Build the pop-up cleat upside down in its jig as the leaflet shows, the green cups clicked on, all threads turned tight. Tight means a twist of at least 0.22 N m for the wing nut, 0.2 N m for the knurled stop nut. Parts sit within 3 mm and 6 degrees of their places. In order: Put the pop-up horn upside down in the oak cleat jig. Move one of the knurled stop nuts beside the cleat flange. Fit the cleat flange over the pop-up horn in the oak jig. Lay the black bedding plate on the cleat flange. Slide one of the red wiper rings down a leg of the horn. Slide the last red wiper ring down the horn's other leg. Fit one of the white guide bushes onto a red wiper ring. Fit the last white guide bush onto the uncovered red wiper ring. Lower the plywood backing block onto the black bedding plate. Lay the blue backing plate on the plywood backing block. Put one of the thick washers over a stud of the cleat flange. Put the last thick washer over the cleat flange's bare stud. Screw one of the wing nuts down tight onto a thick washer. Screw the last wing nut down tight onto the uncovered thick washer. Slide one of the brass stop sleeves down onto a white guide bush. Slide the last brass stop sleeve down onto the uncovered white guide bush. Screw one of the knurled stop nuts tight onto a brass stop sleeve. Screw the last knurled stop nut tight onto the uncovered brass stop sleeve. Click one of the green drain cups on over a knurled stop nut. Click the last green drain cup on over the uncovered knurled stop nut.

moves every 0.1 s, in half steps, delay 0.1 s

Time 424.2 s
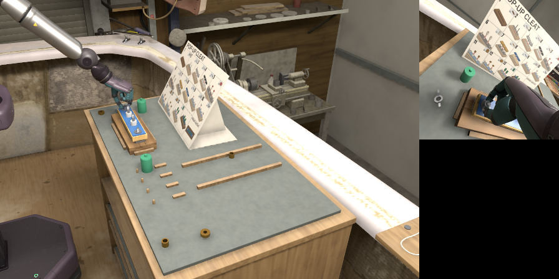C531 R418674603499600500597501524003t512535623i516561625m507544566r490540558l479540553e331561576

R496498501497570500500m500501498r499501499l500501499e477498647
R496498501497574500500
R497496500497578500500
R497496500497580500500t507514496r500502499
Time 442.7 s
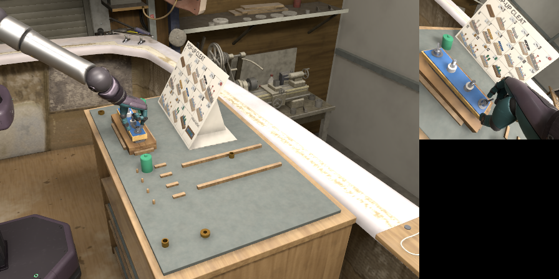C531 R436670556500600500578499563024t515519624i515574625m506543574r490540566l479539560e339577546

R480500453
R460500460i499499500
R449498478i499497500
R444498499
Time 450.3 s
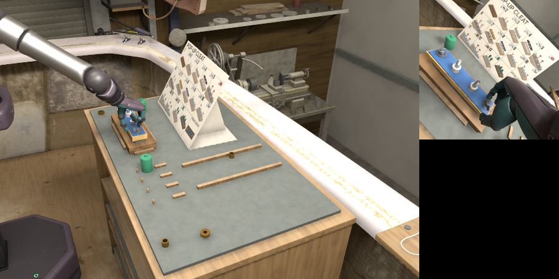C531 R434672558500600501578500563022t515519624i516571625m506543574r490540566l479539560e339577546

R515498506500458500500i499505500
R512498506500460500500i499503500
Ri499501500
Ri500498500
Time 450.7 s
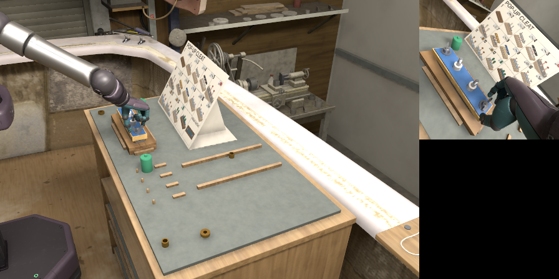C531 R437672558500600501567500574025t515519624i515577625m506543574r490540566l479539560e342582544

hold
hold
hold
R497502502500482500500t500505500i500495500
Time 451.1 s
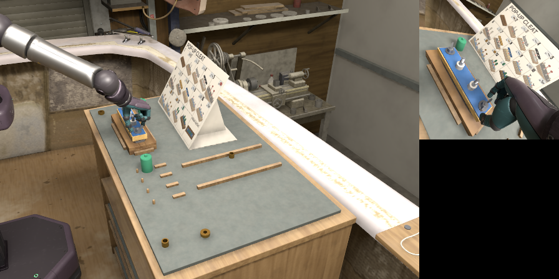C531 R437672558500600501563500577025t515519624i515575625m506543574r490540566l479539560e343583544

R497506502499464498500
R497510502500450500500i500495500
R498512501500448500500t500504500i500495500
R498508501500460500500t500504500i500495500
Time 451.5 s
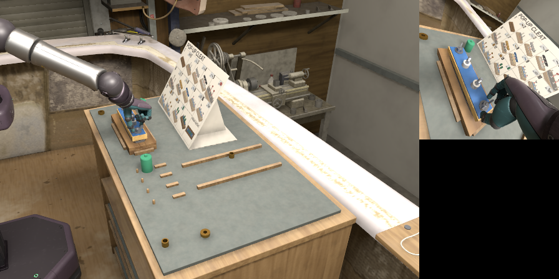C531 R437673558500600500549500587017t515524624i515570626m506543574r490540566l479539560e345586542

Rt500504500i500495500
Rt500504500i500495500
R496498501500500500500t500504500i500495500
R496498498500516500500t499504500i500494500
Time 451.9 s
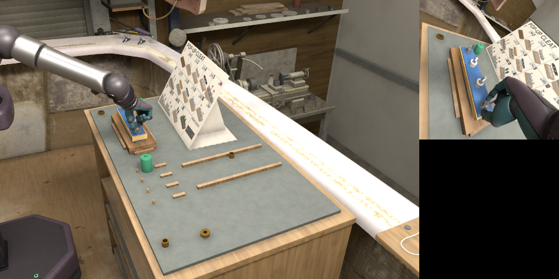C531 R437674558500600500536500593009t515529624i515564626m506543574r490540566l479539560e349591541

R496498498500536500500t500504500i501494500
R495498496500556500500t500504500i500499499
R495498496500568500500t501503499i501494498
R494500499500576500500t502509497i502487496m500500498r500501498l500501498
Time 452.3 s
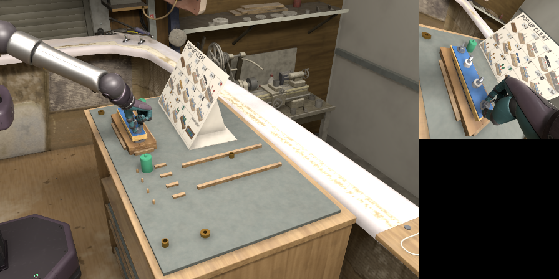C531 R437674558500600500553500585006t514532625i516562626m506543574r490540566l479539560e346588542

R494498499500580500500t503515495i503481494m500500497r500500497l501500497
R494498499499582498500t503516495i503479493m500500497l501501497
R493498500499582498500i503480493m500500497r500500497l501501497
R493498500499582498500m500500497r500500497
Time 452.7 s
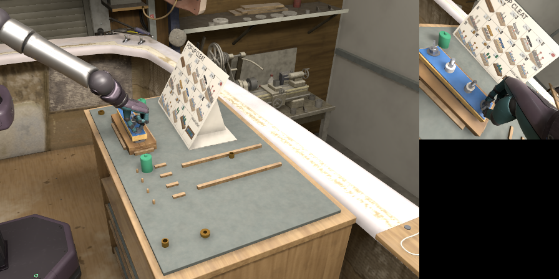C531 R437674558500600501583500555003t514534624i516561626m506544571r491540563l479540556e341579547

R493498500500582500500m500500497l500500498
R494500502500582500500m500500497r499500497l500500498
R494500502498582501500
R494500502498582501500m500500497r500501497l500501498
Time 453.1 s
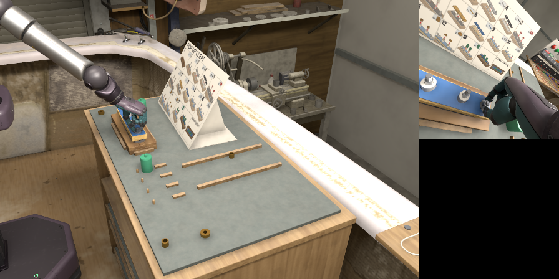C531 R437674558500600501599500515003t513534624i517561626m506544567r490540560l479540554e339571559

R494500502498582501500
R494500502500582500500t505514495m500500497r500501498l500501498
R494500502500582500500
R496498501497584500500
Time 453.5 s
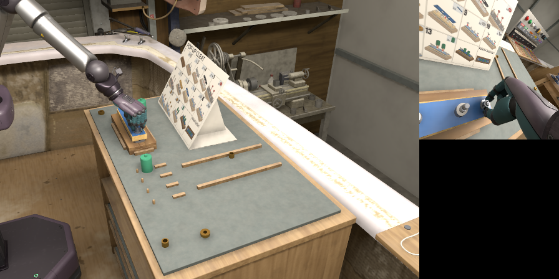C531 R437674558500600501596500471003t513535624i517561626m506544564r490541557l478541551e343568582

R497498502497584500500m500501499r500501499e530576695
R497498502496584501500
R497496502497582500500
R497496502498582501500t506514495r499502499
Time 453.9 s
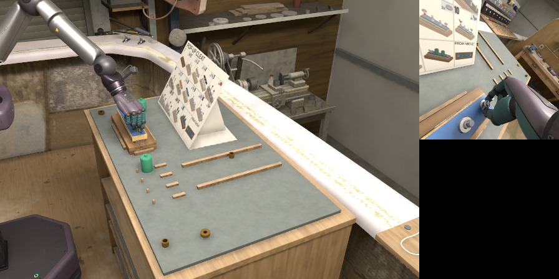C531 R437674558500600501574500433003t513534623i518561626m506545563r490542556l478542551e347577610

R497496502498582501500
R497498500498576501500t510515496
R497498500498566501500
R497498500498546501500
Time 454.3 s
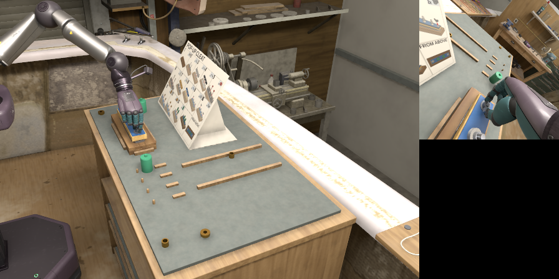C531 R437674558501600500540500409003t509534623i518559626m506545563r490543556l478542551e352592627

Rt513517495
hold
Rt515518495
hold
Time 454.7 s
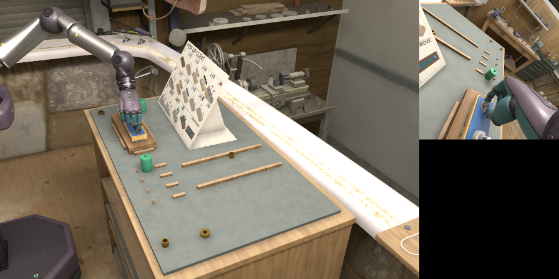C531 R437674558501600500527500404003t508534623i518559626m506545563r490543556l478542551e354598629

hold
R497498500500512500500
R497498500500518500500
R497498500500518500500
hold
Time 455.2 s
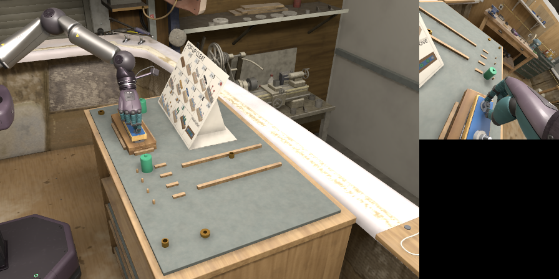C531 R437674558501600500524499403003t508534624i518559626m506545563r490543556l478542551e354599630

hold
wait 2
R497498500500510500500
R497498500500518500500
hold
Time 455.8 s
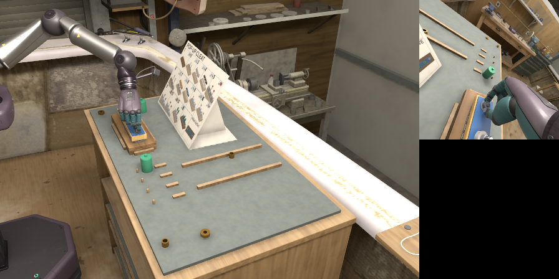C531 R437674558501600500519499402003t508534624i519559626m506545563r490543556l478542551e355600630

hold
hold
R497498500
hold
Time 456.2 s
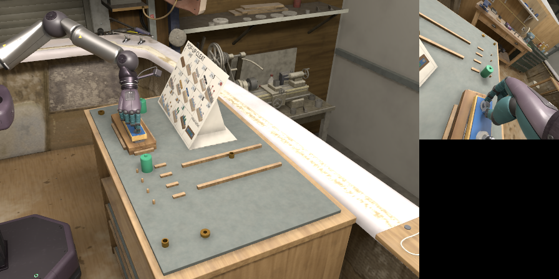C531 R437674558501600499513499401003t510534624i518559626m506545563r490543556l478542551e356602630

hold
R497498500501508502500
R497498500501514502500
R497498500501520502500
R497498500500520500500
R497498500500516500500
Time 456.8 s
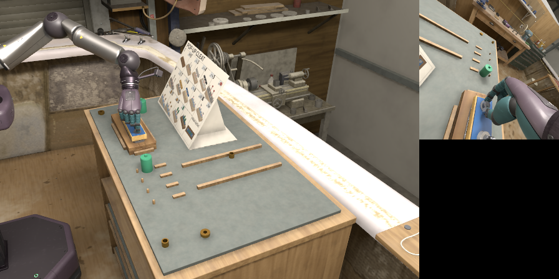C531 R437674558500600500509500400003t509534624i518559626m506545563r490543556l478542551e357603629

hold
hold
hold
hold
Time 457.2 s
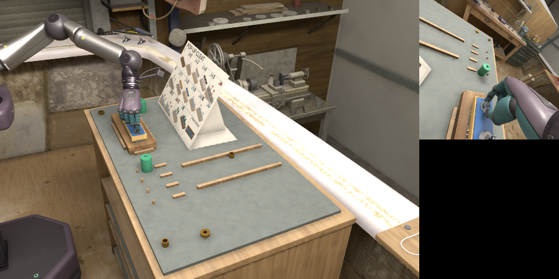C531 R437674558501600500502500400002t508534624i519559626m506545563r490543556l478542551e358605629

R497498500500510500500
R497498500500516500500
hold
hold
Rt517518494i500481493
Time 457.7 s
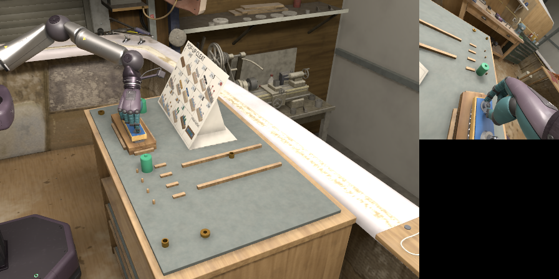C531 R437674558501600499497499400002t507535623i519559626m506545563r490543556l478542551e358606629

hold
hold
hold
R494498502501486502500t513514496i501486495
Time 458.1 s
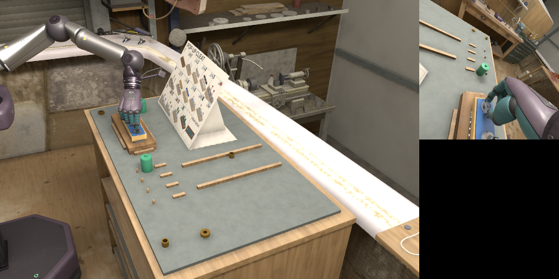C531 R438674558501600499497499400002t506534623i517558626m506545563r490543556l478542551e358606629

R494498502501466502500t505505500i500495499
R494496502500446503500t500499500i500501500e473458507
R493496500500434503500t500497500i500503500
R494492499498434501500t499495499i500504499
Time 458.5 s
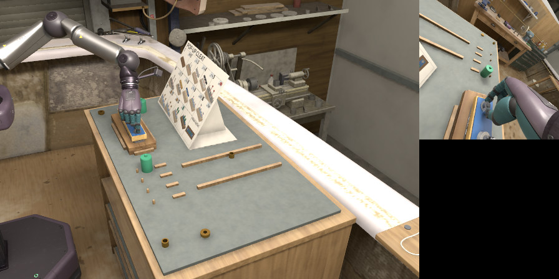C531 R437674558501600500516500401005t507533624i517561626m506545563r490543556l478542551e356602629

R497486500500442500500t503490500i499510499m500499505r500498504l500499504
R497468500500460500500t506493501i498510499m500500506l500499503
R499448498t506496501i498506499m500500506r500498506l501498506
R499430498t504500501i499500500m500500506l500499503
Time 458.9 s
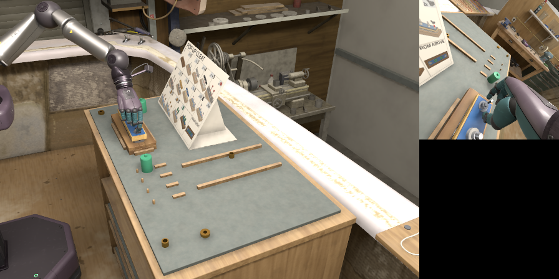C531 R437671558500600500544500410018t511524624i516571625m506544568r490541559l478540554e352592627

R499424498t503501500m500499505r500500504l500500503
R497442500m500500502r500500502l500500502
Rt501500500m500500502r500500502l501499502
Ri500499500r500500502l501500501
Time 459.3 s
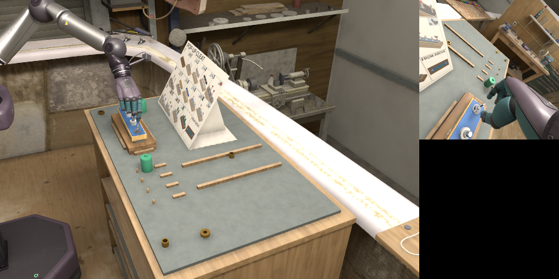C531 R437661558500600500545500411017t515525624i515570625m506543573r490541564l478539558e348587626

R499496498l501500501
Rr500499501
hold
R499498498
hold
B500498500
B500491500
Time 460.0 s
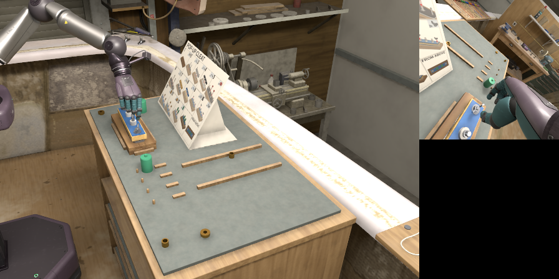C531 R437660558500600500545500411017t515524624i515570625m506543574r490540566l479539559e348586626

B500482500
B500471500
B500462500
B500453501
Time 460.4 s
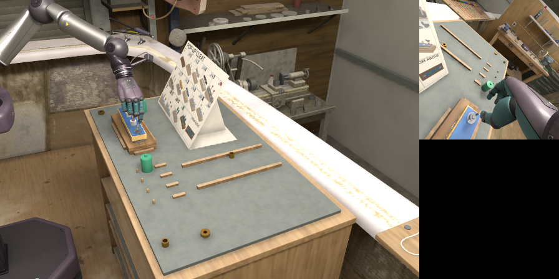C531 R440660551500600500545500411017t515524624i515570625m506543574r490540566l479539559e351586620

B500447501
B500441501
B500436500
B500431500
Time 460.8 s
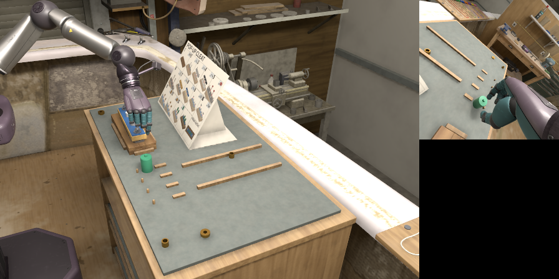C531 R450660530500600500546500411017t515524624i515570625m506543574r490540566l479539559e359586600

B500428501
B500427501
B500428501
B500430500
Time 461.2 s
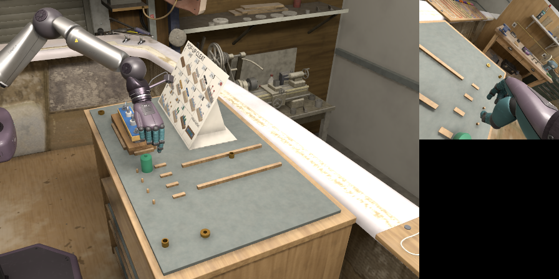C531 R462660503500600500546500411017t515524624i515570625m506543574r490540566l479539559e371586574

B500433500
B500437500
B500442501
B500449501
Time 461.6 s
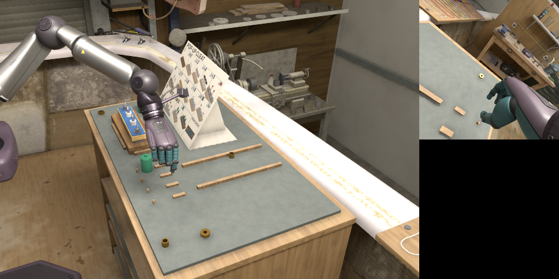C531 R474660478500600500546500411017t515524624i515570625m506543574r490540566l479539559e383586548

B500457501
B500466500
B500475500
B500484500
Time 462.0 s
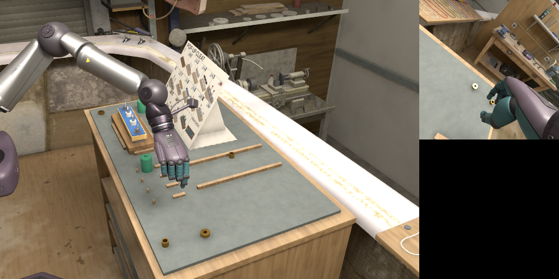C531 R481660463500600500546500411017t515524624i515570625m506543574r490540566l479539559e391586531

hold
hold
hold
hold
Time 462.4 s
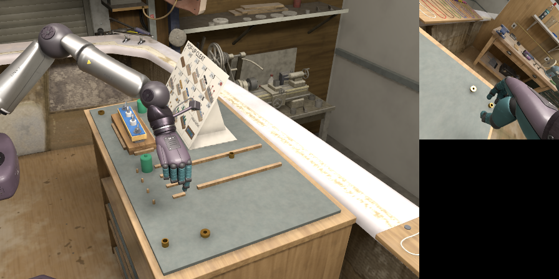C531 R482660461500600500546500411017t515524624i515570625m506543574r490540566l479539559e392586528

hold
R500498500500498500500t500501500i500499500
R507488517500490500500
R517482540500478500500
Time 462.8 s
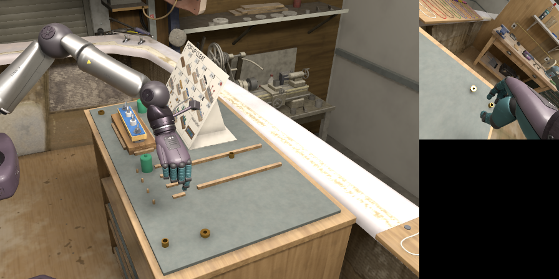C531 R482660461500600500546500411017t515524624i515569625m506543574r490540566l479539559e392586528

R536492578500458500500
R552510611500440500500
R564526637500426500500
R569534648502420499500
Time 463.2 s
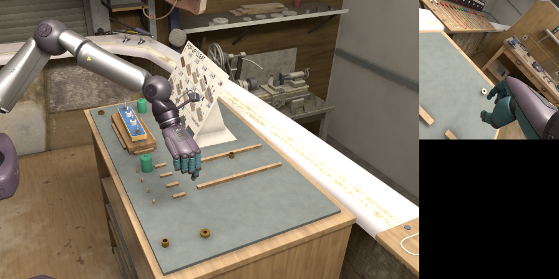C531 R488660473499600500565500424016t515525624i515569626m506543574r490540566l479539559e390584527

R569534650502418499500
R571534649502416499500
R572536651502416499500
R572536651502416499500
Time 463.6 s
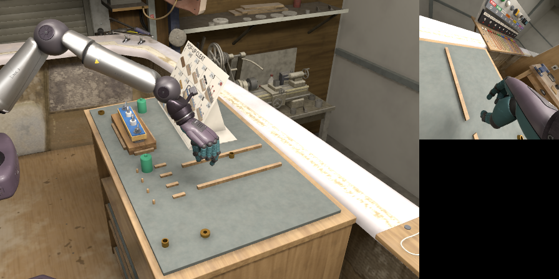C531 R499666496499600499592500460016t515525624i515569626m506543574r490540566l479539559e391583524

R572536651502418499500
R571534649502418499500
R571536649502418499500
R568536642503420498500
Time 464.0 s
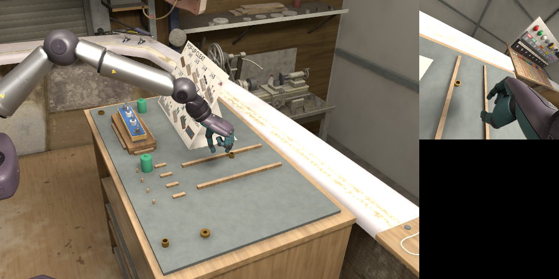C531 R510671517499600499600501498016t515525624i515569626m506543574r490540566l479539559e399588517

R554542614504434499500
R539546580504454499500
R522536543503474500500
R509522518502488499500
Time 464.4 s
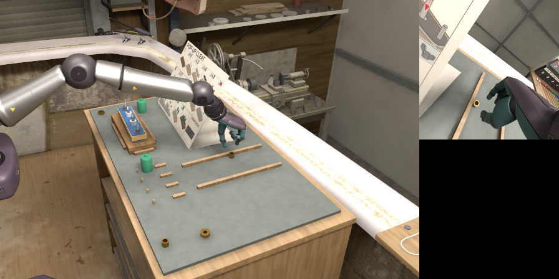C531 R520678538499600500593501537016t515525624i515569626m506543574r490540566l479539559e410603511

R502508506
hold
hold
hold
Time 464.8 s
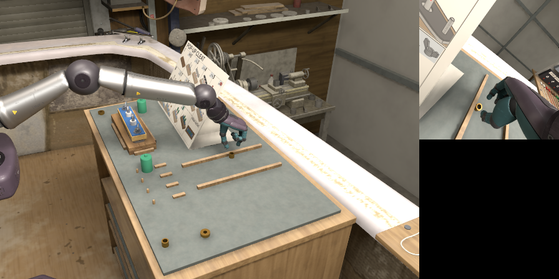C531 R521680540500600500592500540016t515525624i515569626m506543574r490540566l479539559e412607511

R496516501
R494532502
R494546502
R496546501
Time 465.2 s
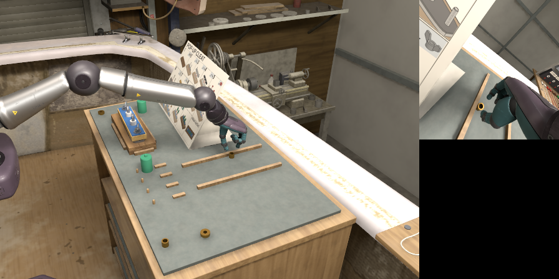C531 R521683540500600500592500540016t515525624i515569626m506543574r490540566l479539559e412608511

R496540501
R496532498
hold
hold
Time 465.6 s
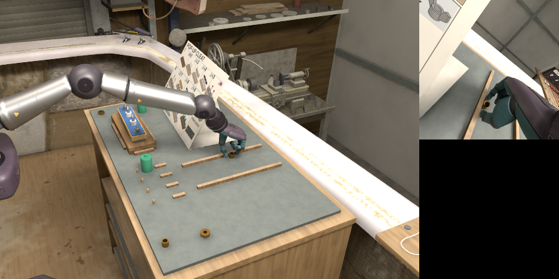C531 R520689540500600500592500540016t515525624i515569626m506543574r490540566l479539559e413610511

hold
hold
Rt500505500i500495500
R499498498500498500500
Rt500505500i500494500
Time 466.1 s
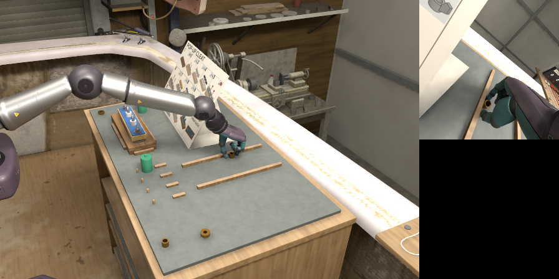C531 R520690540500600500592500540014t515526624i515568626m506543574r490540566l479539559e413611511

Rt500504500i500494500
Rt500504500i500494500
Rt500501500i500498500
R497500500t501505498i501495498m500500499l500500499
